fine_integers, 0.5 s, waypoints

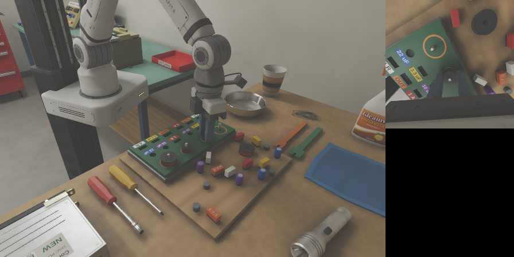R 572 -176 53, 0 0 -100, 73 -68 0, 25. Camera 743 -713 443, -30 77 -55, 92 38 2
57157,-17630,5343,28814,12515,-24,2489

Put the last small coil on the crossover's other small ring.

57188,-17626,5113,28786,12499,-6,3689
